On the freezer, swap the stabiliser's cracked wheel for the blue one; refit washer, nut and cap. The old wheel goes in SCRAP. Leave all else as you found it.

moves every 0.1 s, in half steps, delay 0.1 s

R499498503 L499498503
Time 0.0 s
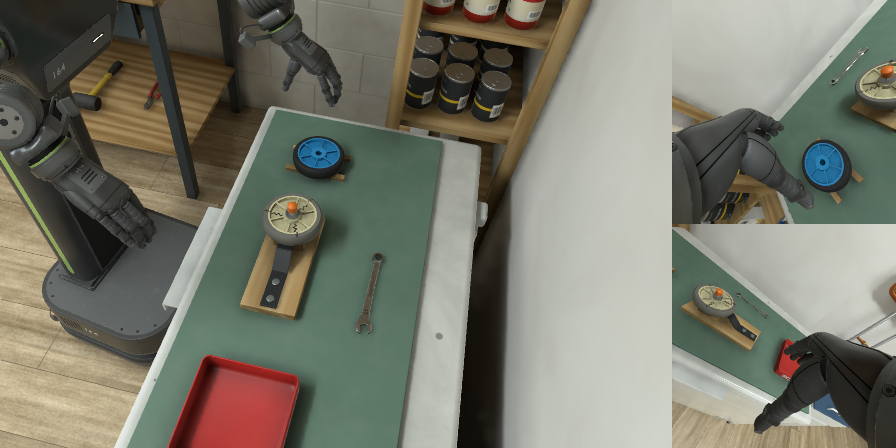C552 R432664371500600500593500464081t513490603i518589604m503590605r489590602l476588586e339632355 L497674460500600500407500536081t513510603i518411604m503410605r489410602l476412586e465620544

B502497501
B506490504
B513479508
B519469512
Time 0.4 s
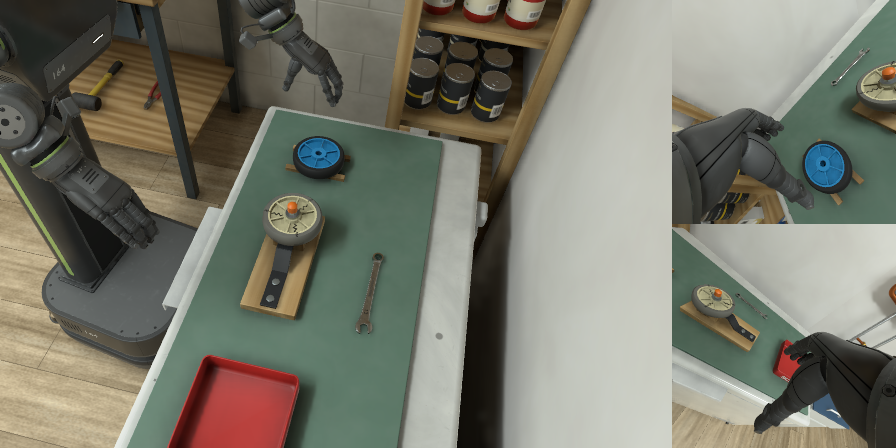C552 R433663370500600500594500465081t513490603i518589604m503590605r489590602l476588586e340632353 L498674459500600500406500535081t513510603i518411604m503410605r489410602l476412586e465620542

B525460515
B529453517
B532448519
B534446521
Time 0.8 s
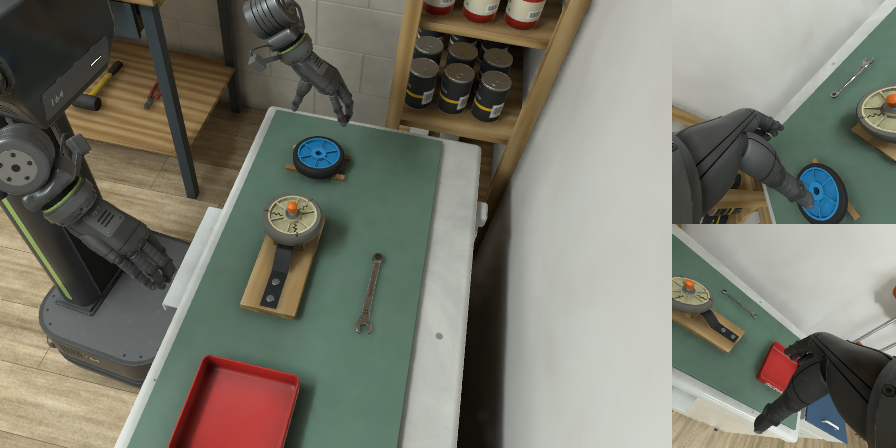C552 R443664351500600500595500469081t513490603i518589604m503590605r489590602l476588586e349632334 L503674444500600500405500531081t513510603i518411604m503410605r489410602l476412586e466620528

B535445521
B534446520
B532449519
B528454517
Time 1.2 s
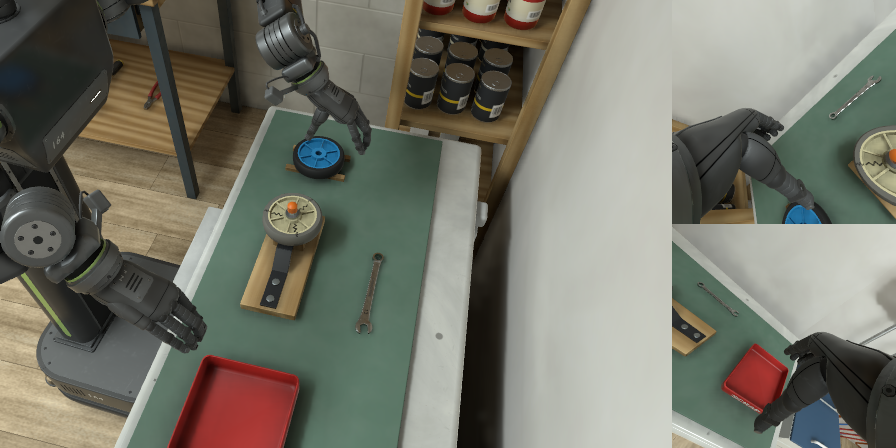C552 R457664329500600500597500475081t513490603i518589604m503590605r489590602l476588586e364632306 L511674425500600500403500525081t513510603i518411604m503410605r489410602l476412586e469620508

R496496506 B524461515
B518470512
B512480508
B506490503
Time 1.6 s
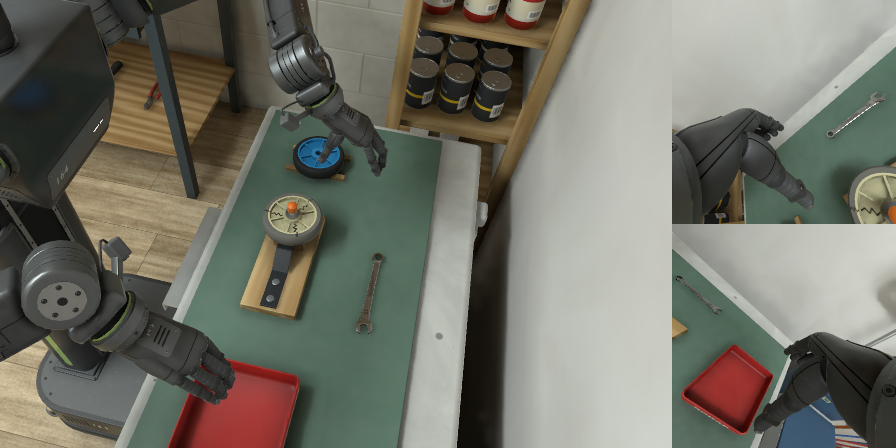C552 R466664315500600500598500479081t513490603i518589604m503590605r489590602l476588586e376632287 L517674414500600501402500521081t513510603i518411604m503410605r489410602l476412586e472620493

hold
hold
hold
hold
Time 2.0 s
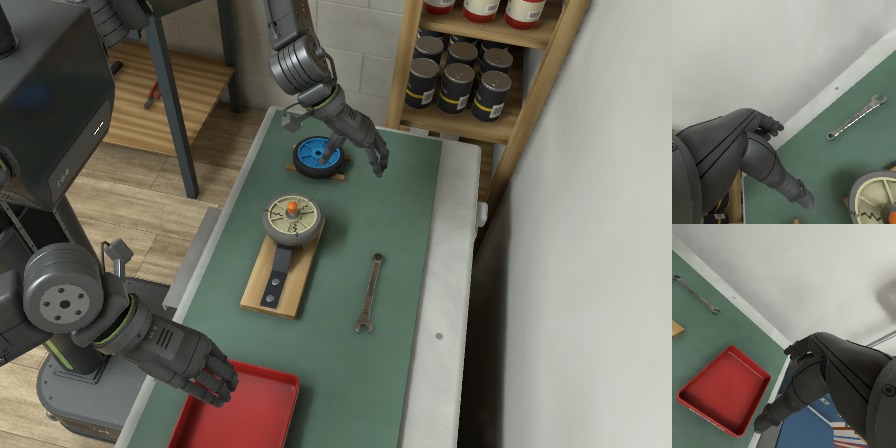C552 R467663315500600500598500480081t513490603i518589604m503590605r489590602l476588586e378632284 L517674414500600500402500521081t513510603i518411604m503410605r489410602l476412586e472620491

hold
hold
hold
hold
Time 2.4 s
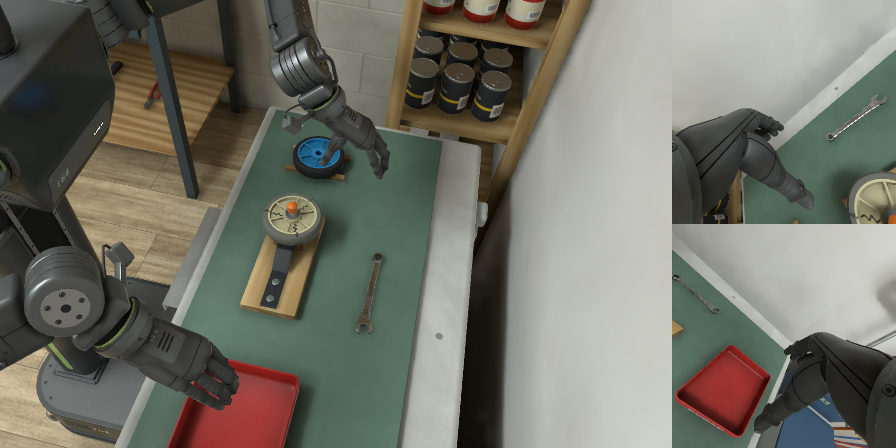C552 R467664315500600500598500480081t513490603i518589604m503590605r489590602l476588586e378632284 L517674413500600500402500521081t513510603i518411604m503410605r489410602l476412586e472620491

hold
Li499500500m500508500r500503501
Li497500500m500529494r500520500l501510505
Li496500500m501546476r501549484l504536503
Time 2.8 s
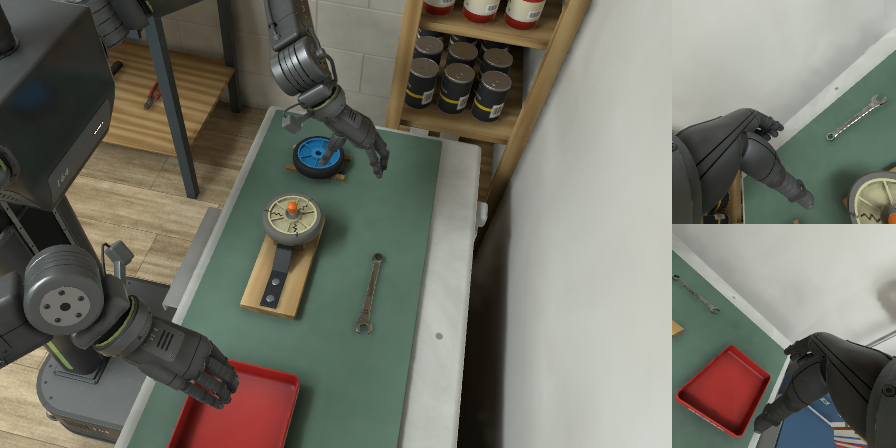C552 R467664315500600500598500479081t513490603i518589604m503590605r489590602l476588586e378632284 L517674413500600500402500521081t513510603i517411604m503416605r489412603l476412586e472620491

Li496500500m502541464r502550462l506553484
Lm502522468r502531458l504541461
Lm501507483
Lm500502494
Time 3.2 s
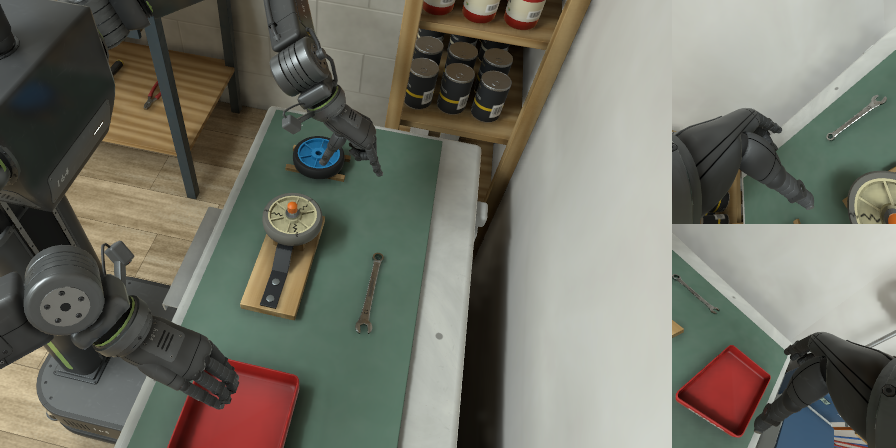C552 R467664315500600500598500480081t513490603i518589604m503590605r489590602l476588586e378632284 L517674413500600500402500521061t513510603i513412604m505463569r491466564l482468562e472620491

Lm500500495r500500495l501500495
Ri500501500 Lr500500496l501500497
Rt500496499i500505498m500502499r500501500 Ll500499498
Rt500489494i500512493m500509495r500506497l500502498 Ll500500499
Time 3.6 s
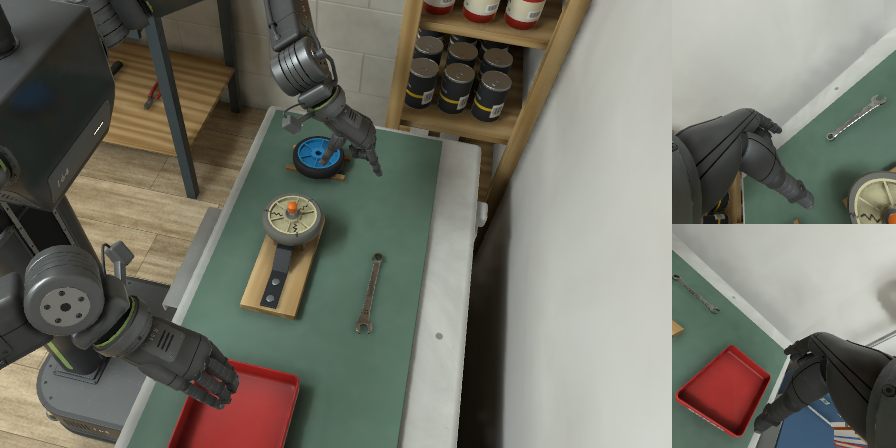C552 R467664315500600500598500479081t513490603i518589604m503590605r489590602l476588586e378632284 L517674413500600500402500521060t513511603i513412604m505463562r492466556l482468551e472620491

Rt500483490i500518489m500516491r500513493l499508494 Ll500500499
Rt500484488i500517488m500515490r500514490l499512491
Ri500514489m500512490r500514489l498514488
Ri500509492r500510492l498512488
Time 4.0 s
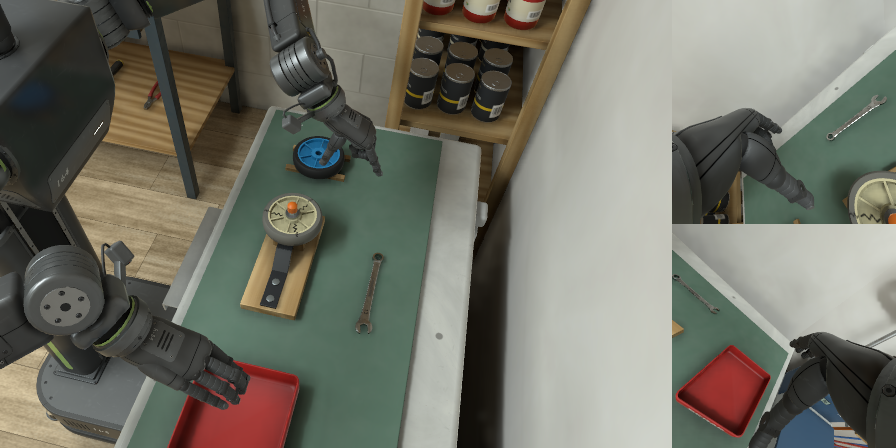C552 R467664315500600500598500479081t513472592i518606595m503606596r489603594l476596580e378632284 L517674413500600500402500521060t513511603i513412604m505463562r492467555l482467550e472620491

Ri500505494
Rt500499499i500503496r500502498
Ri500502496
R501502511t500504504i500489508m500496504r500494504l502496505 L494500501500508500500t500496501i500505501
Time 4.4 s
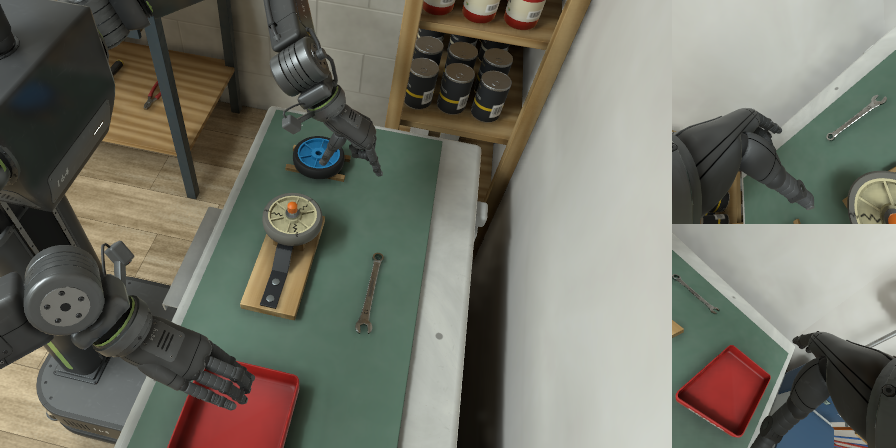C552 R467664315500600500598500479081t512469589i517610592m503610591r489611588l474605570e378632284 L517674413500600500402500521060t513511603i513412604m505463562r492467555l482467550e472620491

R506508531502500499500t500509508i500471514m500490508r500489509l502491510 L479504497500528500500t500492500i500510497
R513518556t500511508i500479512m500488509r500489509l502490510 L466510494500548500500t500489496i500512491
R521528585504500498500i500484506m500488508r500488508l501489509 L458512491500560500500t500487490i500509488
R528536609505500497500t500505503i500492502m500488507r500487507l501489508 L456512492498564501500t500488487i500509489
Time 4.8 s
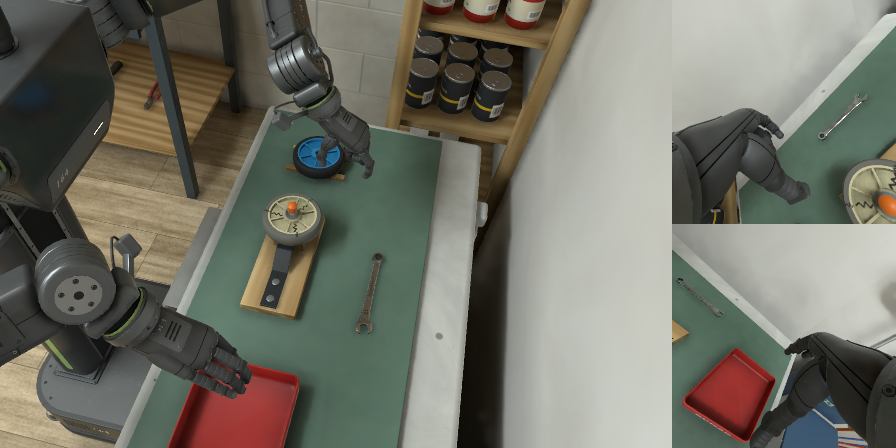C552 R469666320500600501598500479081t512478597i517588604m503600599r489600596l476596580e380630284 L514675412500600501407500537043t513500602i513426600m505463562r492467555l482467550e472621493

R531540620507500497500t500504502i500492501m500488505r500487505l500490507e598436524 L455512490498566501500t501489490i501510494e490514529
R532542622508500498500t500505503i500495500m500488503r500488502l500491505e610436534 L455514490498566501500t500489495i501510497e491512527
R532542622508500498500t500507504m500489501l500493504e616442542 L454514491498566501500t500495499i500502499
R530544623507500497500t500508504m500495500r500495500l500498501e623456552 L454514491498566501500t501487497i502512496m500500498r500499498l500500499
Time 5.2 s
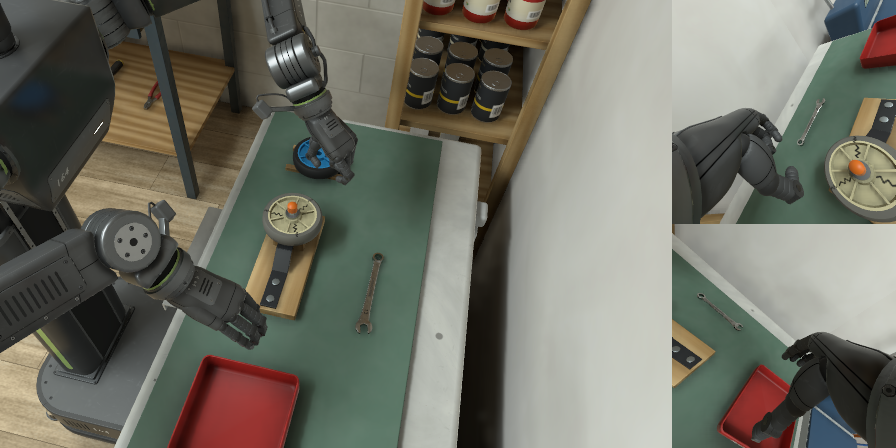C552 R474672340501600504598500479081t512484601i517579605m503585605r489584602l476583588e395620288 L507677410500600500428500570023t513486591i514438591m505463562r492467555l482467550e470623498

R531544625509500496500t500510503m500495500r500496500l500498501e625470562 L454512491498566501500t500499500i500502500m500501500r500499500l501500500
R531542625509500496500t500512502l500498501 L455512490500566500500t501500500i500500501m500500501r500500501l500500501
R533542624509500496500t500511503i500494501m500496500r500498500 L457514490500566500500t500504501l500500501
R532544622507500497500t500499500i500499500m500499500 L462516490500566500500t500501500
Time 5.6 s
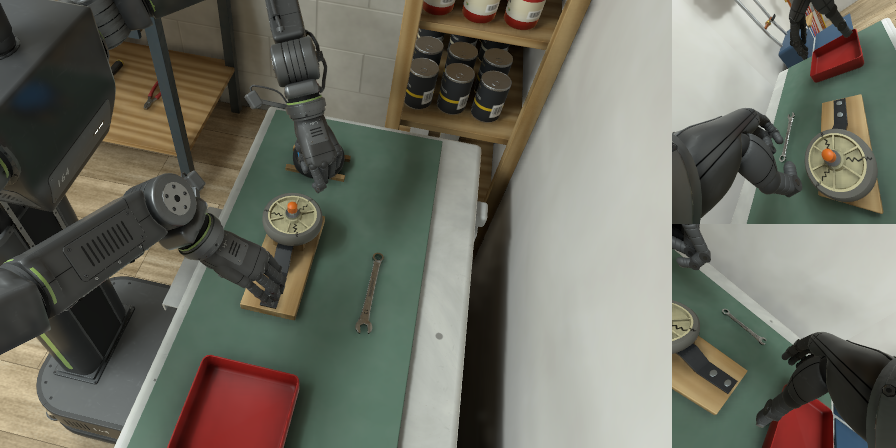C552 R480680360502600508598499479069t512497605i517578605m503579605r489579602l477580590e416613298 L499680408500600500460499592018t514482590i514440591m505463562r492466555l482467550e469626501

R530552619507500497500t500500499 L464522491498566501500
R529564610509500496500t500500499 L470526492498566501500t500499500
R524582595509500496500e588552577 L475530494498566501500
R518592578509500496500t500502499i500501500 L482534495500566500500
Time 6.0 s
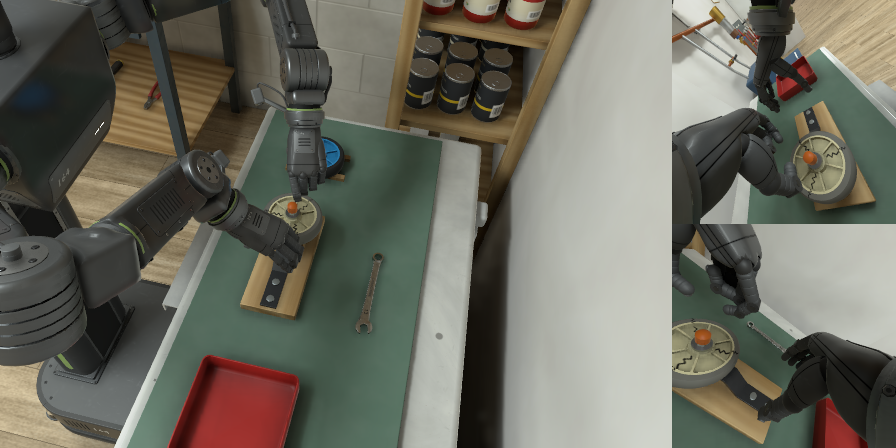C552 R486690380504599512598499479066t513499605i517577605m503578605r489579602l476580590e436616312 L494684407500600500498500600018t514482590i514440591m505463563r492466556l482467550e471632500

R512588557t501521501i500489501m500494500 L489538496500566500500e519538466
R507572537505500497500t500500499i500501500m500501500 L492536497500558500500
Rt500497500m500502500 L495524498498538501500
R498520505t500491499m500503500
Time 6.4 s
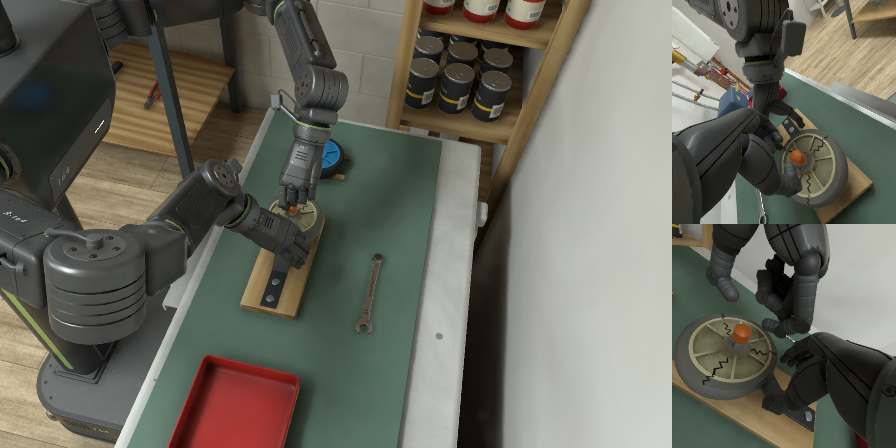C552 R488704390505599516598499479056t513507605i517574606m503576605r489579602l476580590e446625322 L492690406499600500533500594018t514482590i514440591m505463563r492466556l482467550e473638496

hold
hold
hold
hold
hold
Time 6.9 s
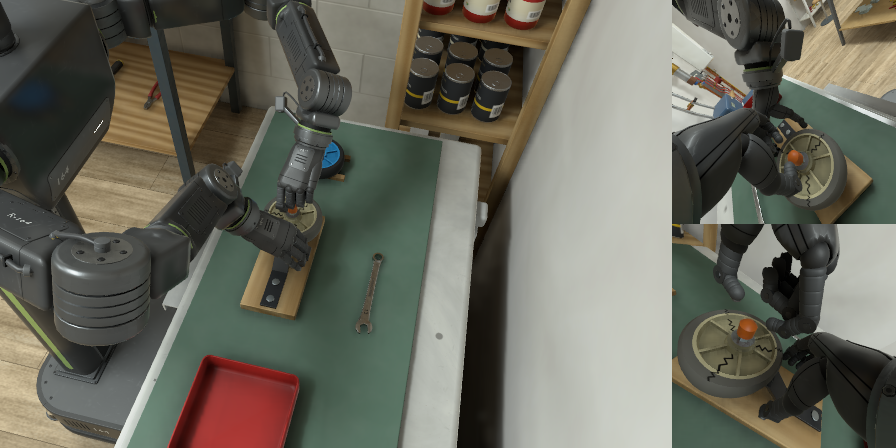C552 R488705390505598516598498479065t513500605i517578605m503578605r489579602l476580590e447628322 L492691406499600500538501593018t514482590i514440591m505463563r492466556l482467550e474640494

hold
R497496499
hold
hold
hold
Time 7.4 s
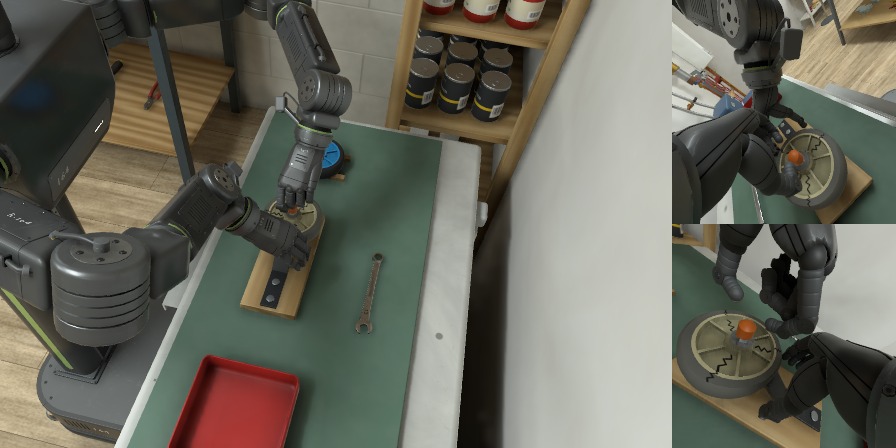C552 R488705390505598516598498479065t513500605i517578605m503578605r489579602l476580590e447628322 L492691406499600500537501593018t514482590i514440591m505463563r492466556l482467550e474640494

R498520496 L499510498501500497500
R499540494 L499522498
R500550496 L501530497
R499544498 L501530497
R497536499 L499526498
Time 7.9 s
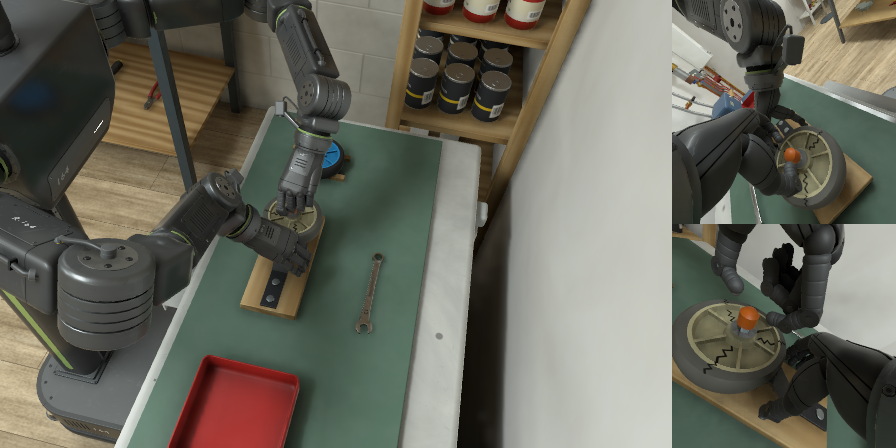C552 R488710390505599516598498479065t513500605i517578605m503578605r489579602l476580590e448631322 L492694406500600500537500593018t514482590i514440591m505463563r492466556l482467550e474641494

R496530500 L497520499
R496524500 L497512499
hold
hold
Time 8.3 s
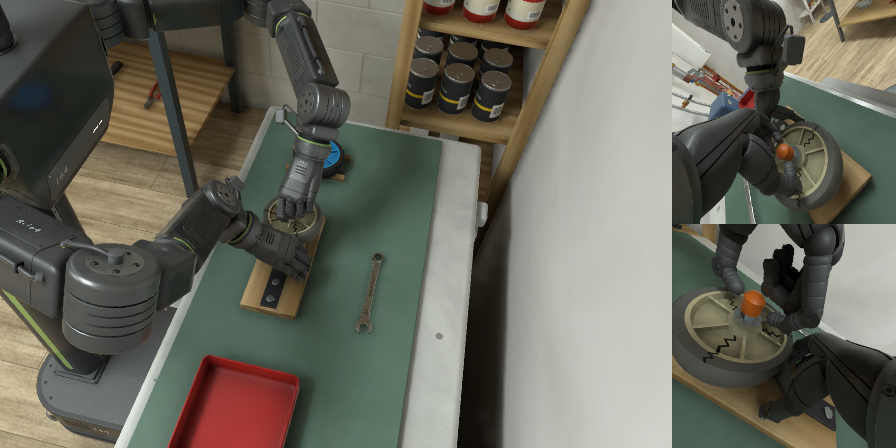C552 R488713390506598516598498479065t513501604i517578605m504578604r489579602l476580590e448634323 L492697406500600500537500593018t514482590i514440591m505463563r492466556l482467550e474643493

Rt499500500
Rt499500500 L500500500
Rm499500502
Lt500495500i500505500
hold
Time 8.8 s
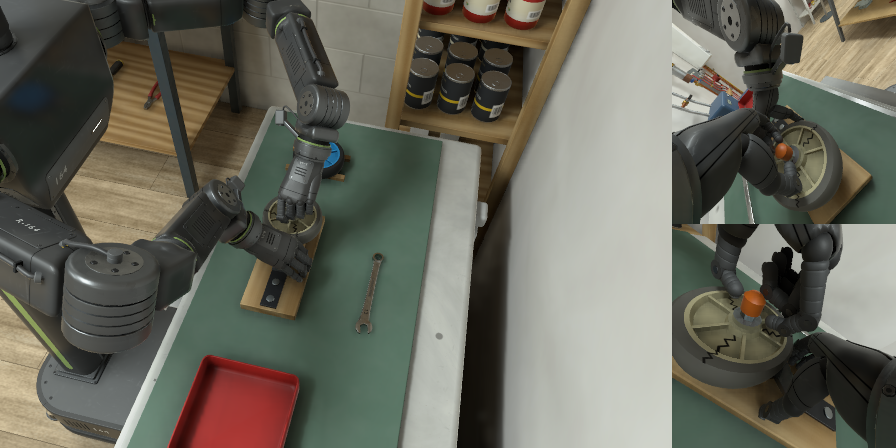C552 R488713390506599516598498479065t513500604i517578605m504578604r489579602l476580590e448634323 L492698406500600500537500593018t514482590i514440592m505463563r492466556l482467550e474644493

Li501505500
Rm499500503 Li501505500
Lt501499500i501505500
Rt499501501m499501503 Lt500498500i500505500
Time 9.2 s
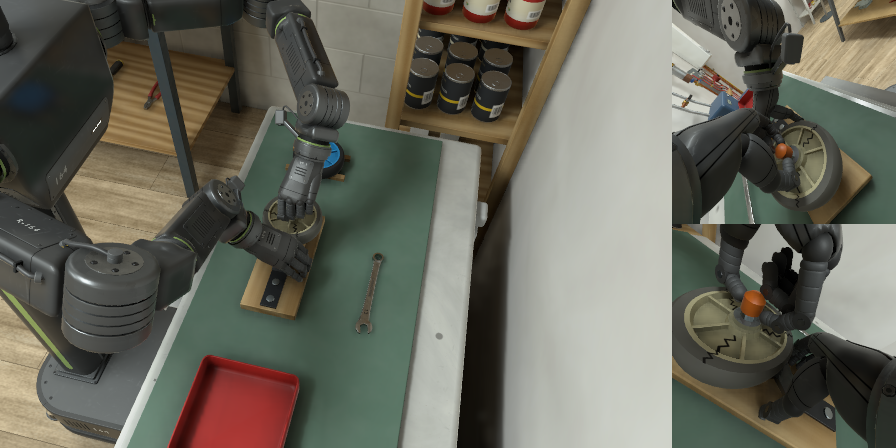C552 R488713390506599516598497479065t513500604i517578605m504578605r489579602l476580590e448634323 L492698406500600500537500593010t514477591i515446592m505463563r492466556l482467550e474644493

Lt500497500i500505500
Lt500496500i500500499
Lt501496498i501505497m500500499r500500499l500500499
Rt499501500i500499500m500500501 Lt502486493i503514491m500500497r500500498l500500498
Rt500512500i500493500m500497500 Lt503478487i505522485r500500497l501500498
Rt501523500i500488501m500494500 Lt502482489i504519487m500500497l501499498
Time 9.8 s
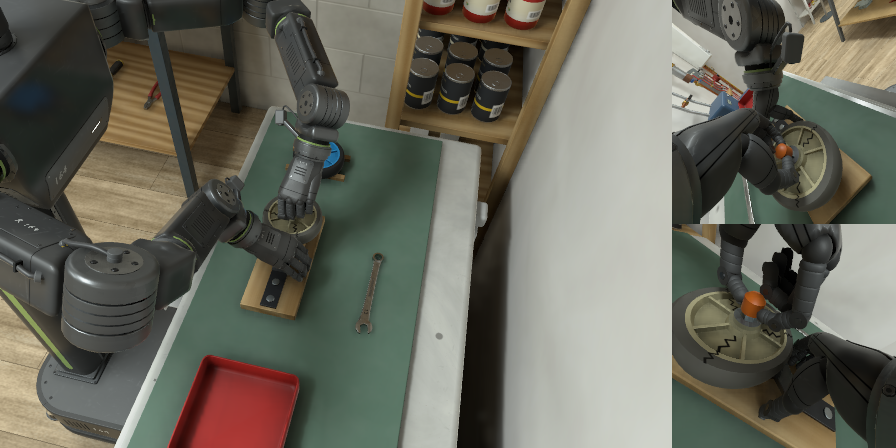C552 R488713390506599516598497479065t513500605i517578605m503578605r489579602l476580590e448634323 L492698406500600500537500593006t514474590i515449592m505463561r492466555l482467550e474644493

Rt501527498i500488500m500493500 L502498499t501487493i503515491m500500497r500500498l501499498
Rt500520499i500496500m500494500 L503494501t501490495i502512494r500500498l501500498
Rt500514500i500503500m500495501 L501490502t501489494i503513492m500500497r500500498l500500498
Rt500509500i500506500m500495501 L503486501t501486492i503515490r500500498l500500498
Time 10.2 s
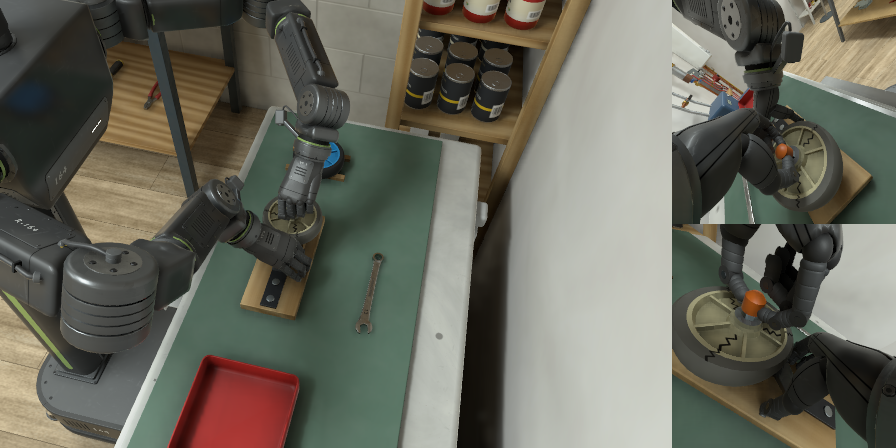C552 R488713390505599516598498479058t513503605i517566606m504580604r489579602l476580590e448634323 L492698406500600500538500593006t515474590i515449592m505463558r492466552l483467547e474644493

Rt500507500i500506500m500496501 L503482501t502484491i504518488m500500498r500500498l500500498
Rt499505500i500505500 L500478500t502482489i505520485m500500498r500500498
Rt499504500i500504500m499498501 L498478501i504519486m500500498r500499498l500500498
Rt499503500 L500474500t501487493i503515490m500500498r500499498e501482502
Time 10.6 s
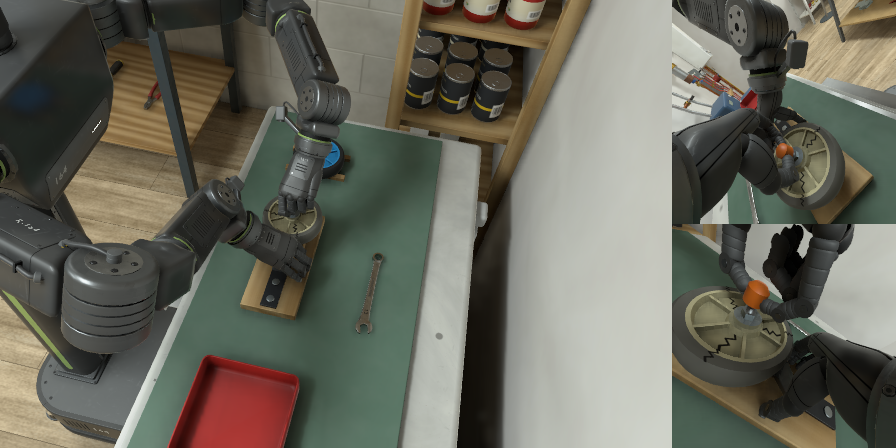C552 R488713390505599516598498479062t513502604i517573606m504579604r490578602l476580590e448634323 L492695406500600500537500593005t515474590i515449592m505463555r492466550l482467545e474643494

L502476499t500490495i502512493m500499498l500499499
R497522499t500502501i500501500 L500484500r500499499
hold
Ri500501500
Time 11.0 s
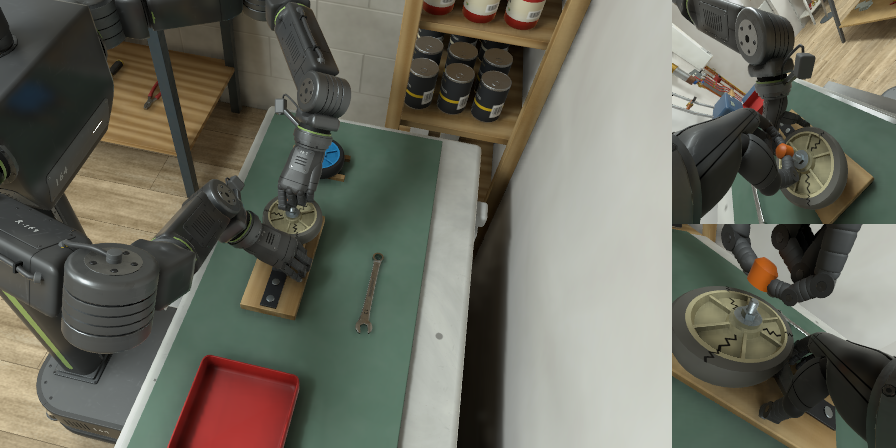C552 R488713390506599516598498479064t513501604i517576606m504579604r489578602l476580590e448634323 L492691406500600500537500593006t515474590i515449592m505462552r492465548l482466543e474640494

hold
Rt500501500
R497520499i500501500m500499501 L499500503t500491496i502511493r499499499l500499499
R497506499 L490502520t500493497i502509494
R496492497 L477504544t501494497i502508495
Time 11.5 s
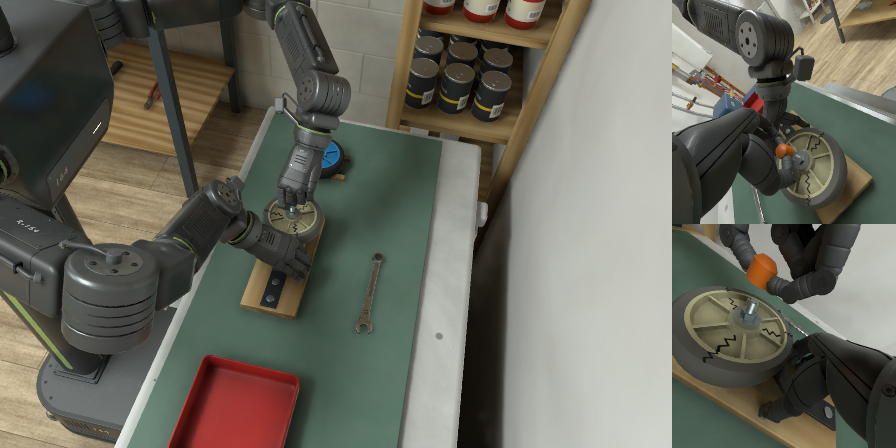C552 R488713389505599516598498479064t513501604i517577606m504579604r490577602l476580590e448634323 L492691406500600500537500593006t514474590i515450592m505462552r492464547l482465543e474640494

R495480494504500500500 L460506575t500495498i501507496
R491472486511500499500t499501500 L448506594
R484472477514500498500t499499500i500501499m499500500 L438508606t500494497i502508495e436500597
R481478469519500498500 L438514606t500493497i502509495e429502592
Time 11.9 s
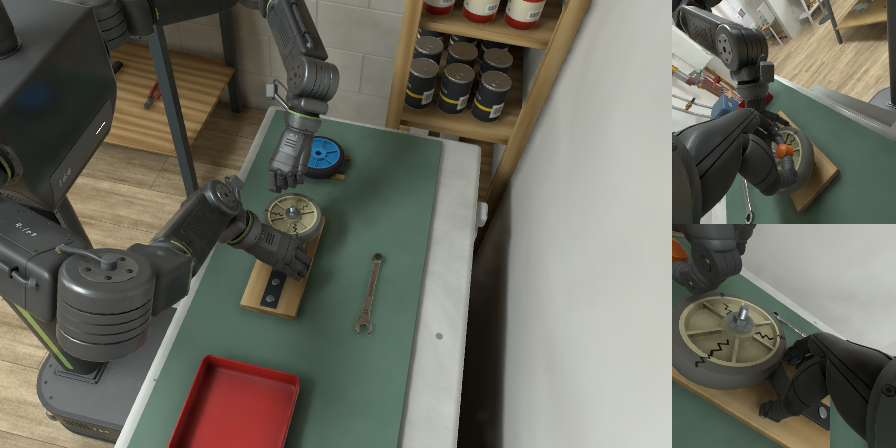C552 R488710388505598519598499479063t513502604i517577606m504578605r490579602l476580590e447633320 L486692419501600500537500593006t515474590i515450592m505462552r491464547l482465542e468641505

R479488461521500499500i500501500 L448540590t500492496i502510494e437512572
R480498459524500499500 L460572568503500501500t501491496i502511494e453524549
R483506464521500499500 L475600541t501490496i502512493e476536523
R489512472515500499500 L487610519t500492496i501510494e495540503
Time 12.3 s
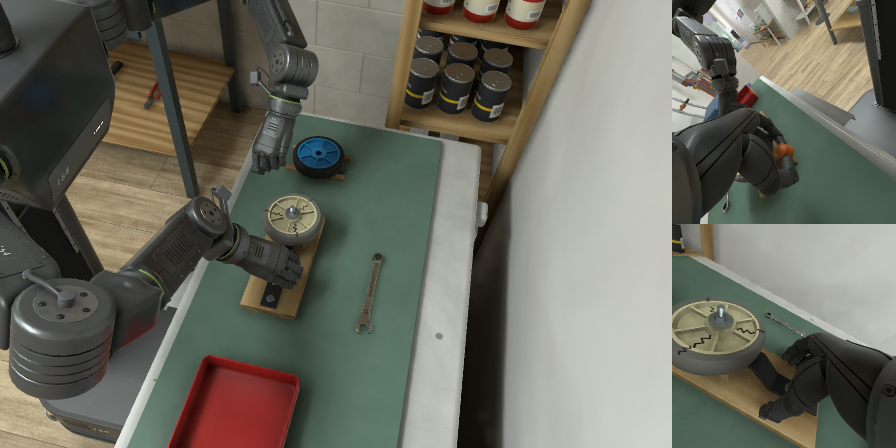C552 R485708383506595531598501479065t512500604i517578606m503578605r490579602l476580590e439633310 L478700433501600500537500593006t515474590i517450592m505462552r491464547l482465542e457642518

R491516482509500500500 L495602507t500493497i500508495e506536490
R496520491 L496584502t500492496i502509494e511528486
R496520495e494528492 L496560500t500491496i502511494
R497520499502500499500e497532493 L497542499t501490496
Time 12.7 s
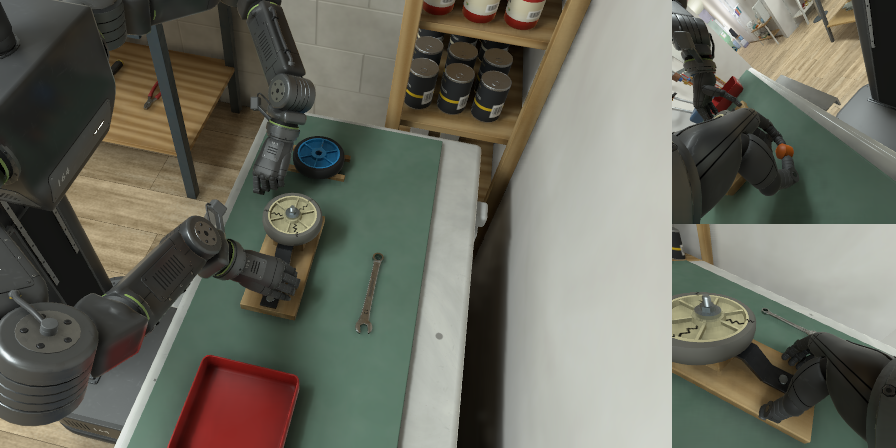C552 R484711380506593536598502479065t512500604i517578606m503578605r490579602l476580590e435636305 L477717435500600500537500593006t515474590i515450592m505462552r491464547l482465542e457648518

R497512499e496524495 L497524499t501494498i502508496
Re500514500 Lt500497499i501505497
R498510501
hold
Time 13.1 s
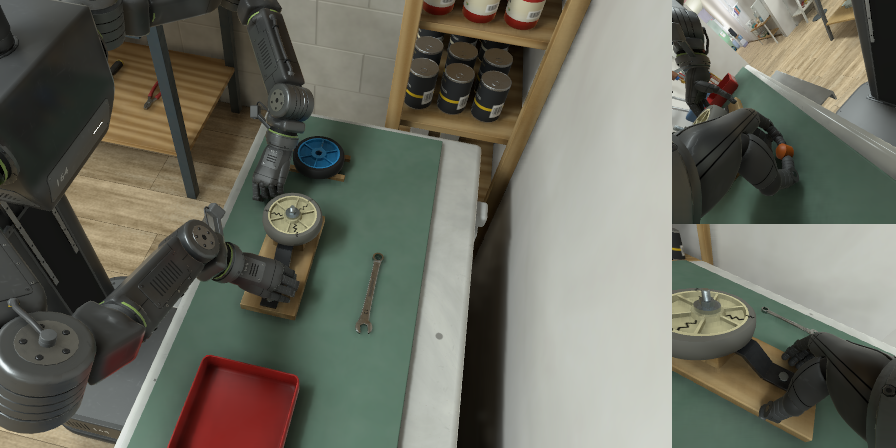C552 R483712379508593536598500479065t512500604i517578606m503578605r491579601l476580590e434640304 L477721435500600500537499593006t515475590i515450592m505462552r491464547l482465542e458650517

Rr498499501
hold
Rr497500502 Lt500499500i501503499
Lt501500500i500501500
Lt500501500i500499500
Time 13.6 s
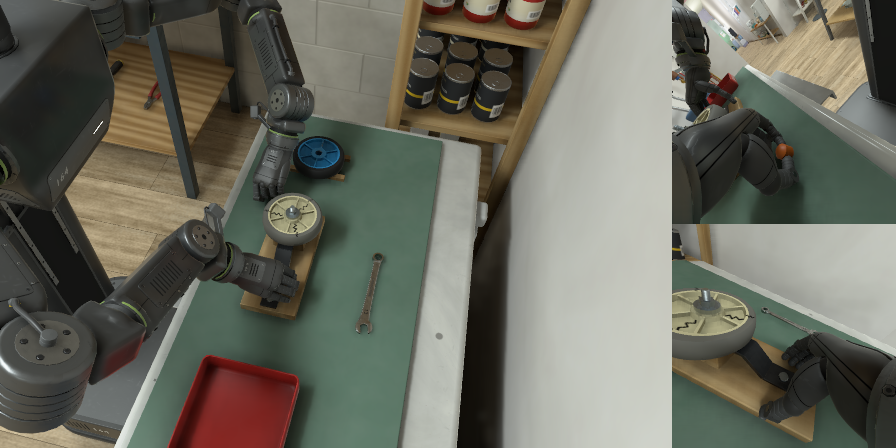C552 R484712379508593536598500479065t512500604i517578606m503578605r491579601l476580590e434640304 L477721435501600500537499593007t515475590i515450592m505462552r491464547l482465542e458650517

Lt500502500i500498500
Lt499503500i499498500
Rr497500501 Lt499503500i499497500
Lt499504500i499494500m500501504r500501503l500501503
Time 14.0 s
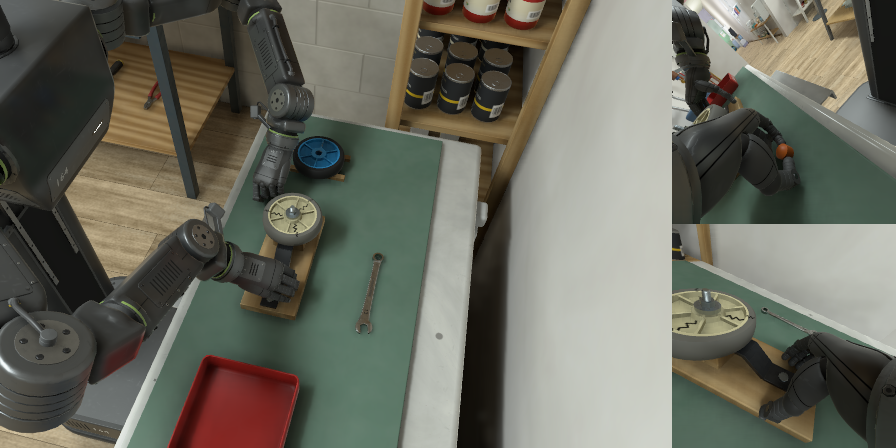C552 R484712380509593536598499479065t512500604i517578606m503578605r490579602l476580590e434640304 L477721435501600500537499593010t515477591i515447592m505462552r491464547l482465542e458650517

Rr496500501 Lt500502500m500501505
Lm500500505r500502506l501502505
Lm500500505r500501503l500501502
L500486500m500500505l500500501
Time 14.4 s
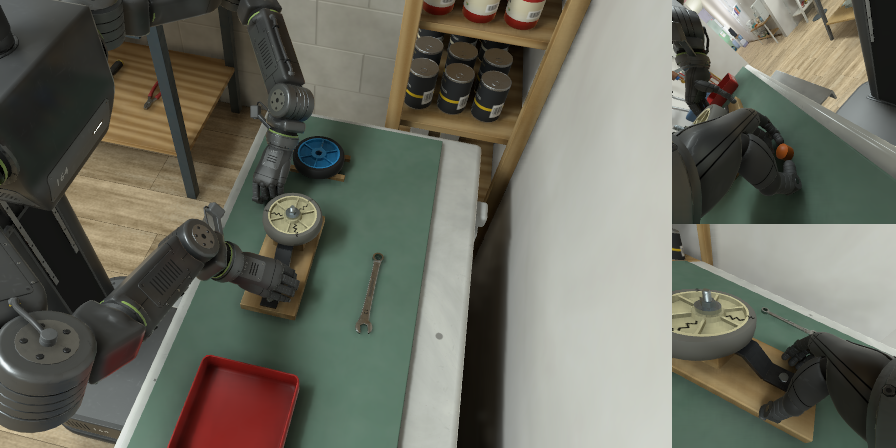C552 R484712380509593536598499479065t512500604i517578606m503578605r490578602l476580590e434640304 L477721435501600500537499593015t514480590i514442592m505463557r491466550l482466546e458650517

L500464500m500501504r500500502l500500501
L499434498
L499404498m500500501
L501386493r500500502l501500501
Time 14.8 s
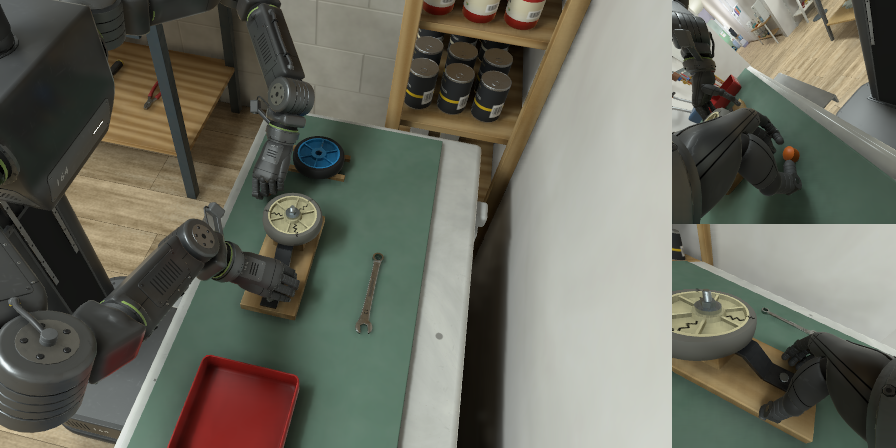C552 R484712380509593536598499479065t512500604i517578606m503578605r490578602l476580590e434640304 L477716435501600500537499593015t514480590i514441592m505464562r491466553l481467548e457648518

L506378486l501500501
Rr496500501 L518394463l500500501e525460479
L536426432l500500501e552470446
L550460405l500500501e571480417
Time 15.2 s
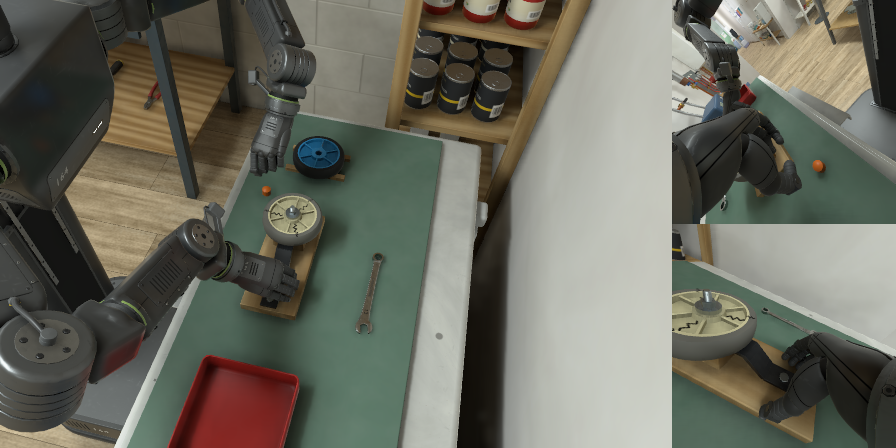C552 R484712380509593536598499479065t512500604i517578606m503578605r489579602l476580590e434640304 L478697433501600500537499593015t514480590i514441592m505463562r491466555l482467549e457642519

L557482388e575492402
L557496388e570500395
L553506397e557504402
L541518420
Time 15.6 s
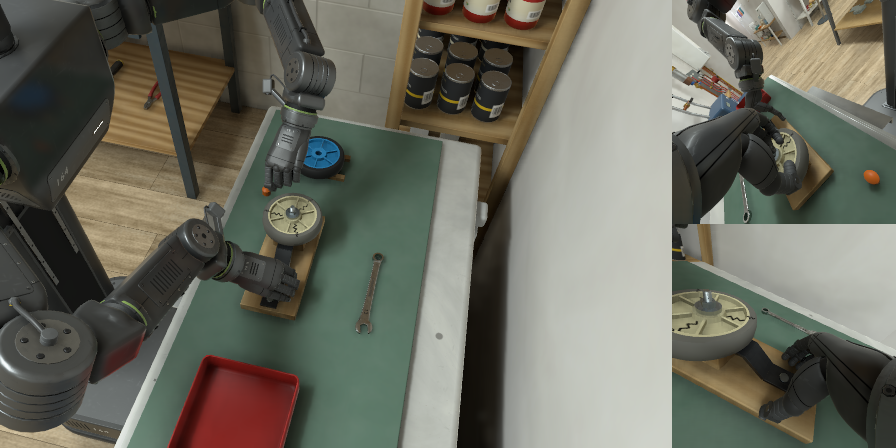C552 R484712380509593536598499479065t512500604i517578606m503578605r489578602l476580590e434640304 L487691416500600501537499593015t514480590i514441592m505463562r491466555l482467550e469640504

L523528451
L510534480
L502536495
L500528500
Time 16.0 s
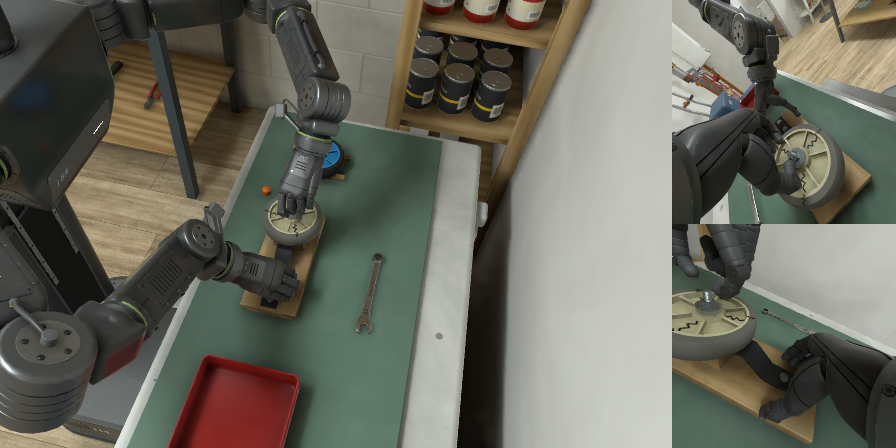C552 R484712380509593536598499479065t512500604i517578606m503578605r489578602l476580590e434640304 L492695406500600501537499593015t514480590i514441592m505463562r491466555l482467550e474642493

hold
hold
Rr497501500 L499502498
hold
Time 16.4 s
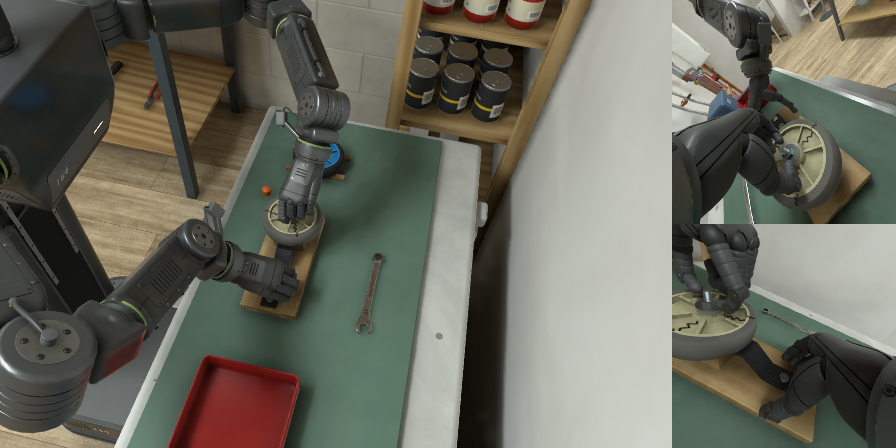C552 R484712380509593536598499479065t512500604i517578606m503578605r489578602l476580590e434640304 L492699406500600500537499593015t514480590i514441592m505463562r491466555l482467550e474643493

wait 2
Rr497500501 L500502500500498500500t500497500i500503500
Lt501495500i501505500
Rr497500502 L500502500498496501500t500495500i501506500
Li501506500
